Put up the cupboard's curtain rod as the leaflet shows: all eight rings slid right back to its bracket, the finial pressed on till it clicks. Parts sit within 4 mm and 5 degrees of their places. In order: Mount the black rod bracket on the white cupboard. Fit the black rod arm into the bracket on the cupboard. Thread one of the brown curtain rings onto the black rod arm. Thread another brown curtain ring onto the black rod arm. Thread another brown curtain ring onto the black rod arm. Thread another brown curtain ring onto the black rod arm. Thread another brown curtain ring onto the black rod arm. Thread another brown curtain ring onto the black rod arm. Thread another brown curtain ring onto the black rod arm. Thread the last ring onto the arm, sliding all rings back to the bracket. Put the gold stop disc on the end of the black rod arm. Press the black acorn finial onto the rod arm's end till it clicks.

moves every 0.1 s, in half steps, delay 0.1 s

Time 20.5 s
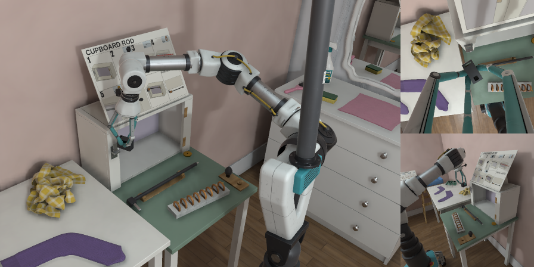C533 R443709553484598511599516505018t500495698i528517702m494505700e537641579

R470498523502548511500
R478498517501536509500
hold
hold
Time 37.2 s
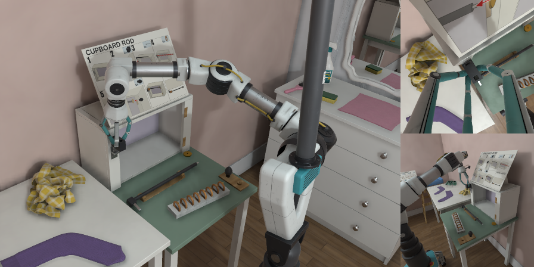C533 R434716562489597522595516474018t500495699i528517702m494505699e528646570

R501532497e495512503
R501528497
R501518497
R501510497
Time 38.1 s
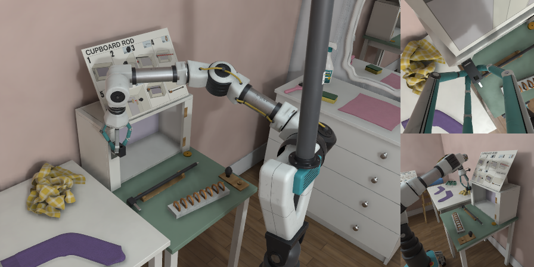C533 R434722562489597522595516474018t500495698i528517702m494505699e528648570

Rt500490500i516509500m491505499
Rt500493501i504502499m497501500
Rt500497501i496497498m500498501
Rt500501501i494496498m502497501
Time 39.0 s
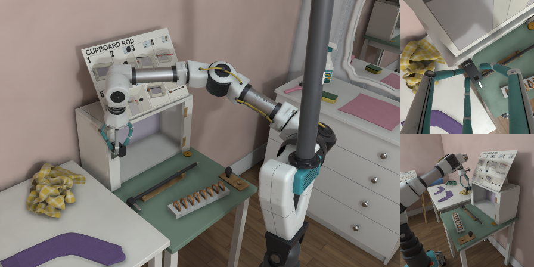C533 R434722562489597522595516474037t500484699i537522700m487508699e528648570

R535450467498504501500
R558454464496508501500t500496500
R580474468493512500500
R596500481490518499500
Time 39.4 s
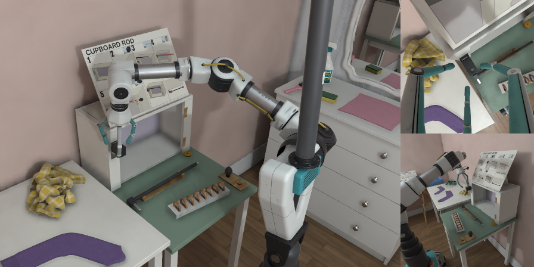C533 R438717558489597522595517473074t500456699i538521700m463522699e531644572

R598534502487520499500
R592562522486522497500
R583584541486522497500
R579600553487524495500
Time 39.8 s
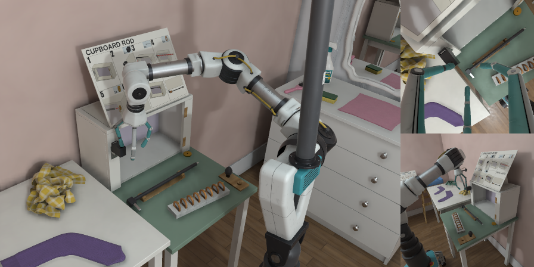C533 R452719557490598517591516463075t500455699i538522700m463522699e540641583

R580628569486524490500t500508501
R572640575484526487500t500507501
R569604562486524493500t500501500e549554561
R572598550488524493500
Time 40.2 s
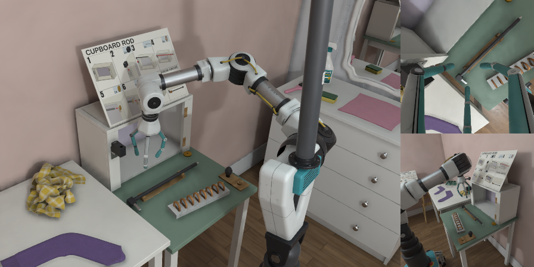C533 R464736566493599511586511451074t500457700i538522700m463522699e549649596

R559600545489522495500
R545602538488522493500
R527594523489522495500
R515584512489522495500
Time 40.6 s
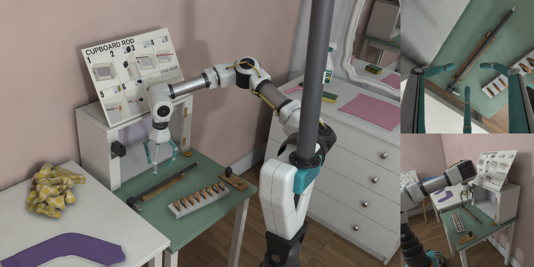C533 R474752574497600505580505440074t500457700i538522700m463522699e556657604

R505560504493516497500
R502534499496510498500
hold
hold
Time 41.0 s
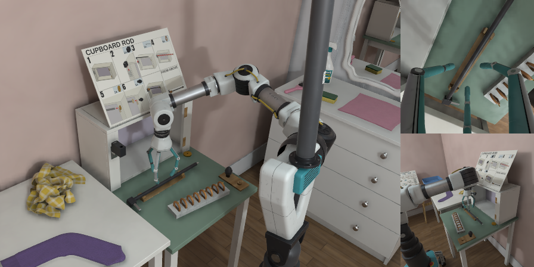C533 R476763575500600500573500432074t500457700i538522700m463522699e556664606

hold
hold
R500514500
R499532503
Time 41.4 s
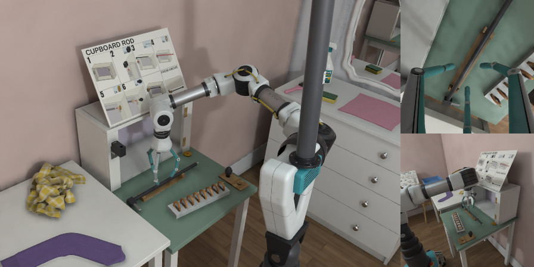C533 R476764575500600500573500431074t500457700i538522700m463522699e556665606

R501544504
R499546503
R500542500
R500538500
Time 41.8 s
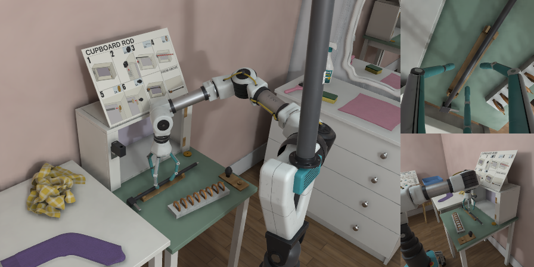C533 R476771576500600500573500432074t500457700i538522700m463522699e555668606

R502526499
hold
R501504497
hold
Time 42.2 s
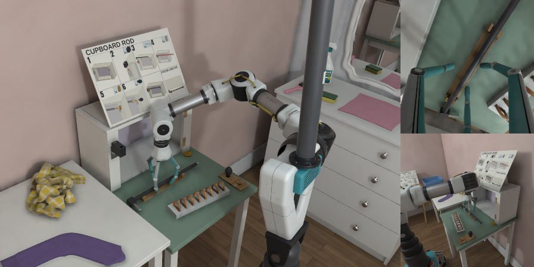C533 R476775576500600500573500432074t500457700i538522700m463522699e554671606

hold
Rt500505501i493496500m506496500
hold
Rt500505501i493496500m506496500
Rt500506500i493496500m506497500
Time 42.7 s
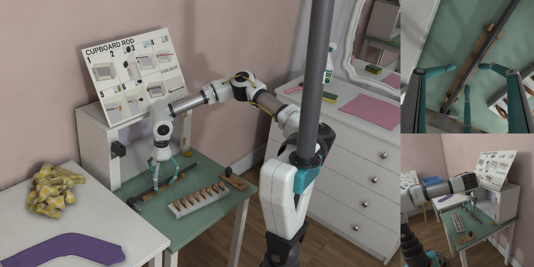C533 R476775576500600500573500432064t500461700i533519700m467519699e554671606

Rt500506500i494497500m506497500
Rt500506500m505497500
Rt500506500
Rt500506500i499499499
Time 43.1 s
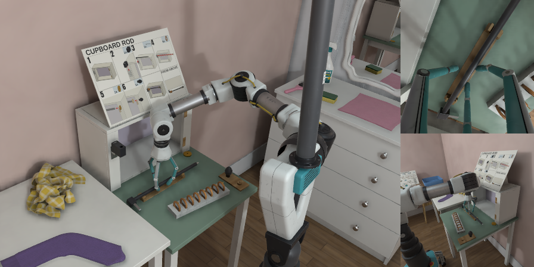C533 R476775576500600500573500432049t500468701i526515700m474515699e554671606

Rt500506500i499499500
Rt500506500
Rt500506500i499498500
Rt500507499
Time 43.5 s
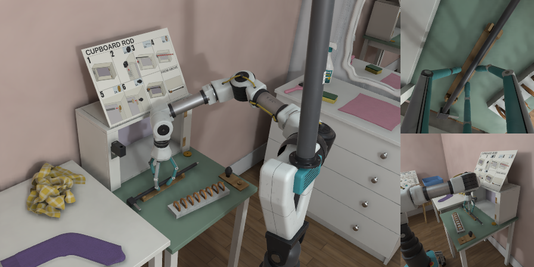C533 R476775576500600500573500432042t500477701i525515700m475515699e554671606

Rt500507499
Rt500507499i499498499
Rt500506499
Rt500506499
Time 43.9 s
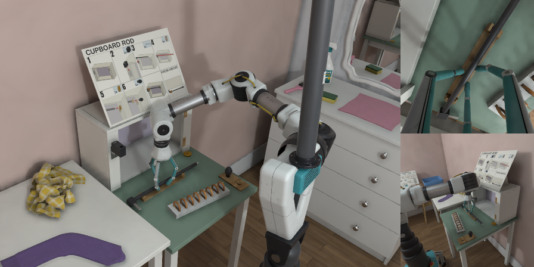C533 R476775576500600500573500431035t500486700i525514699m475515699e554671606

Rt500506499
Ri500498500
hold
Ri500498501
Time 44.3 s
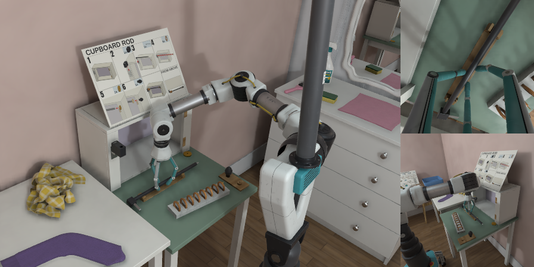C533 R476775576500600500573500431033t500490699i525515700m475515699e554671606

Ri499497501m500498500
R501496497
R501494497
hold
R501494497
R501490497
R501474497
R501454497e507474500
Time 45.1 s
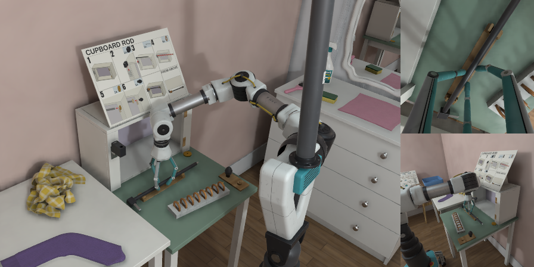C533 R476775576500600500573500432033t500489700i525515701m475515700e554671606

R501434497
R502420499501500502500
R505410497508500509500
R507402496518500519500i500500498m500501500
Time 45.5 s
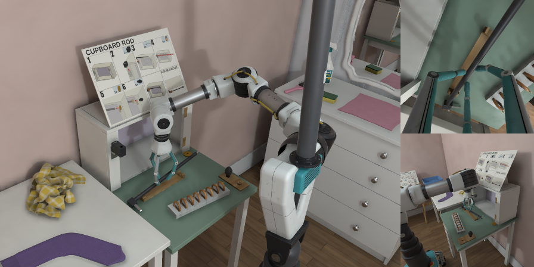C533 R476767576500600500573501431033t500490699i525515701m475514700e556665606

R508394494528500527500i500502499m500501500
R511388495532500534500
R511384495533500535500
R511382495535500537500e547404488
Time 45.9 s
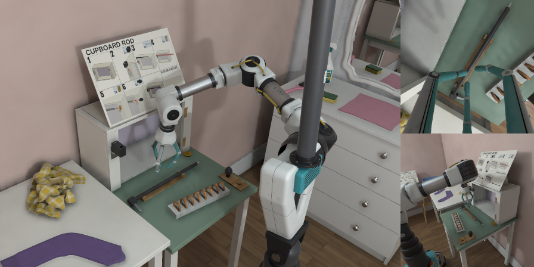C533 R476751577487598512572518432030t500493698i525514699m475514700e562653606

R511382495536500536500e544408483
R510382493536500536500e542408477
R511384495535500534500
R509384496535500534500
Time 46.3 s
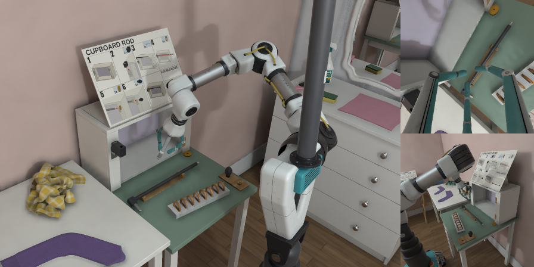C533 R477732578468590530565544439030t500493698i525514699m475514700e569638604

R509386496535500534500
R508390497536500536500e532432469
R503406501535500537500
R496424508536500536500
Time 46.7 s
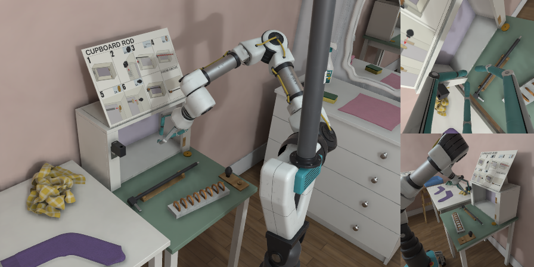C533 R477713579452575546555566449030t500493698i525515699m475514700e574626600

R487450513536500536500
R477472520536500536500
R471492525535500537500e452506479
R466506528535500537500e438516479
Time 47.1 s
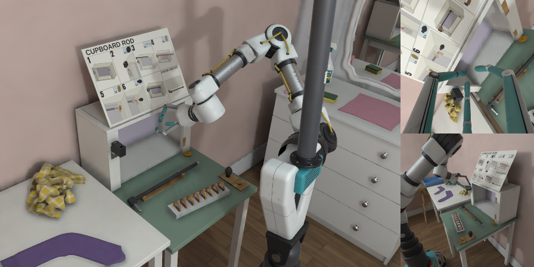C533 R475703582439554558540584464030t500493698i525515699m475514700e574621595

R464516532535500537500e426530480
R462518530535500537500e421540483
R473514521526500528500
hold
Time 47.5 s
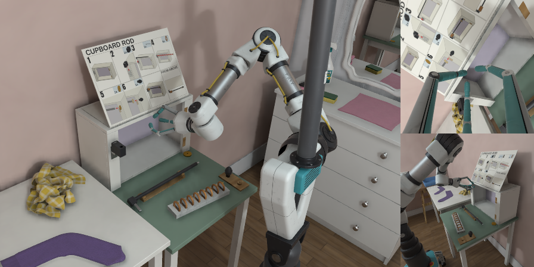C533 R469703588431529566522596480030t500493698i525515699m475514700e564624592

R496500501
R499498498504500502500
hold
hold
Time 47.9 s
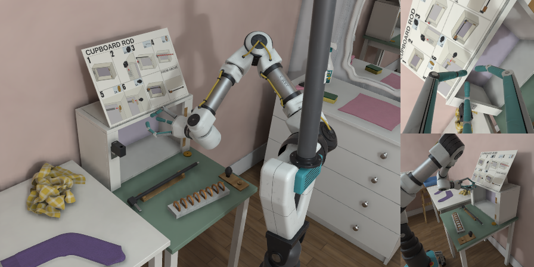C533 R467703590429520567515598487030t500493698i525515699m475514700e559626591

R522502475491500490500t500480502i513507500m488507500
R543508457478500478500t500464501
R555516446470500470500t500469500e548478514
R551528447467500465500m497502500e546484518
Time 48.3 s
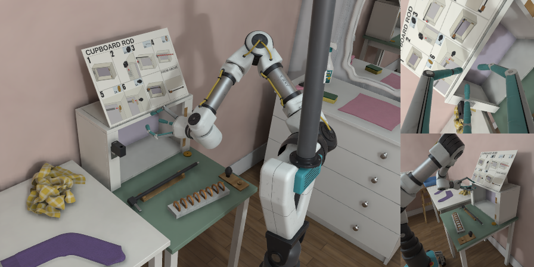C533 R469704587430525567519597483059t500472700i534520700m466520700e560626591

R537544458465500463500e538496520
R522560468465500463500
R510572479464500464500
R501584487464500464500
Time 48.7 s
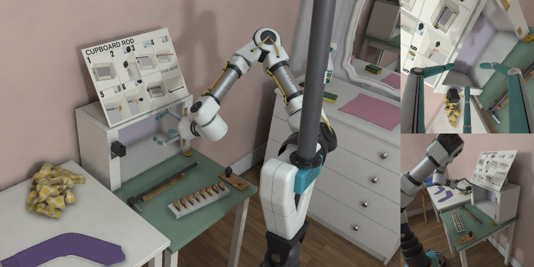C533 R476712580437549560536587467074t500457699i537521699m463521700e566624594

R494588494464500464500e503552537
R492592496464500464500e497558536
R491592497464498464500e495558532
R491594497464498464500
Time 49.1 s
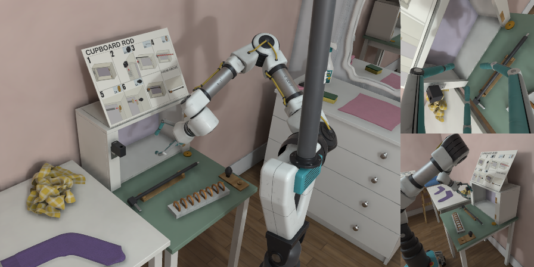C533 R477727578450571549552570451074t500457699i537521699m463521700e566631599

R489594498464498464500
R489594498467500465500
R489590498467500465500
R490586499465500466500
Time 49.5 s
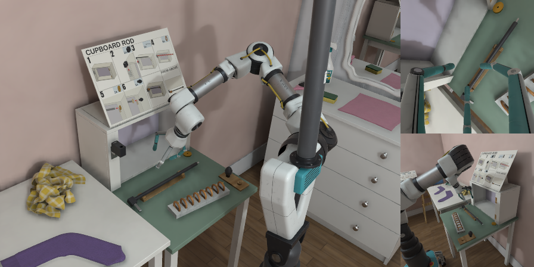C533 R476744577466588533564548440074t500457699i537521699m463521700e564642603

R491578501465500466500
R492574503465500466500
R493568504465500466500
R493562504468500466500
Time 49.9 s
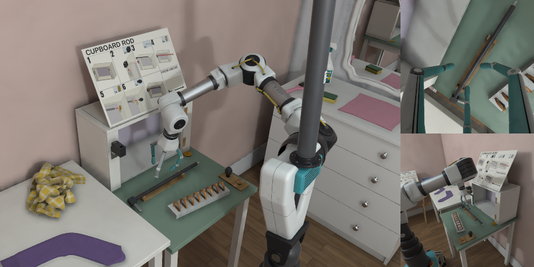C533 R476758576484597516571523433074t500457699i537521699m463521700e560655606

R497542502476500475500
R497522499
R499506496
hold
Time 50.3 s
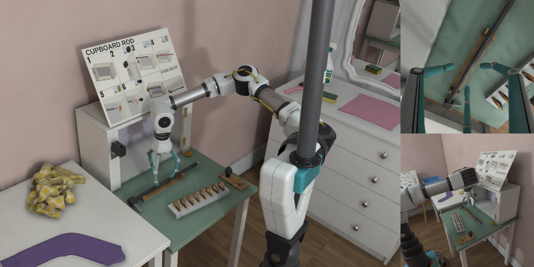C533 R476766576499600501573501431074t500457699i537521699m463521700e556665606

hold
hold
R503512498500500500500
R504524499
R506534501
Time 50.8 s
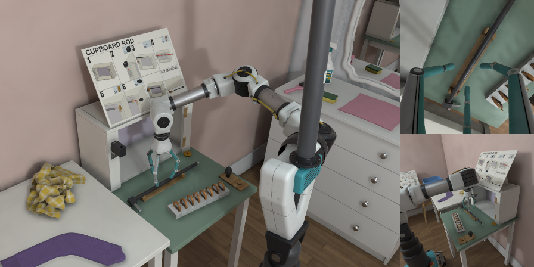C533 R476767576500600501573501431074t500457699i537521699m463521700e555665605

R506536501e498518501
R503534501498500501500e498516501
R501530497e494516499
R501522497e498516501
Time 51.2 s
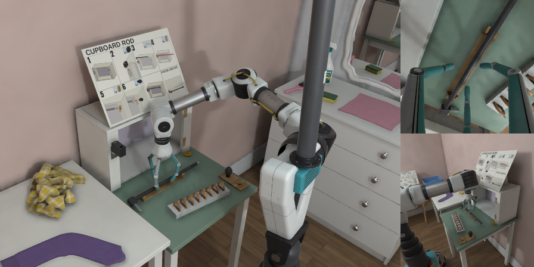C533 R477772577500600500573500431074t500457699i537521699m463521700e555668606

R501512497500500500500
hold
hold
hold
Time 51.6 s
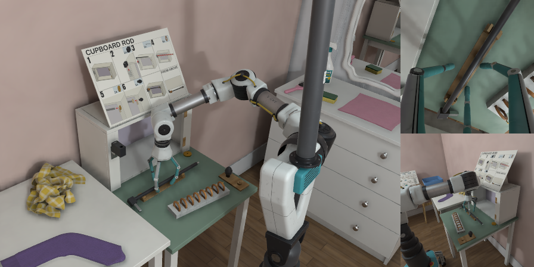C533 R477775577500600500573500431074t500457699i537521699m463521700e555669606

Rt500505501i494496500m507496500
Rt500504501
Rt500504501i494497500m507496500
Rt500505501i494497500m506496500
Rt500506500i494497500m505497500
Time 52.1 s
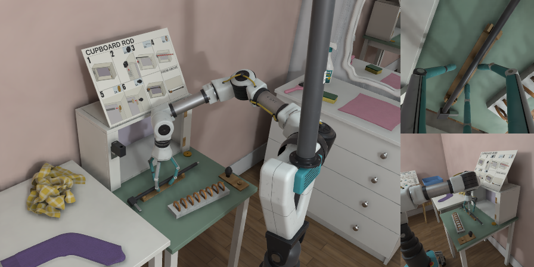C533 R477775577500600500573500431061t500461700i532518699m470518700e555669606

Rt500506500i495497500
Rt500507500
Rt500506500
Rt500506500
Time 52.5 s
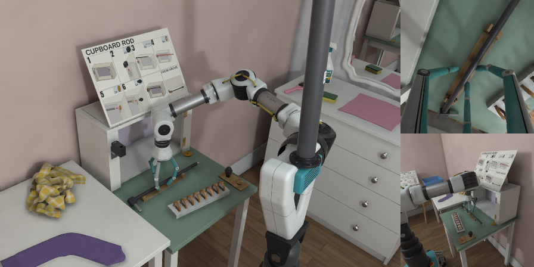C533 R477775577500600500573500431047t500469701i525515699m474515700e555669606

Rt500506500
Rt500506500
Rt500507499
Rt500507499
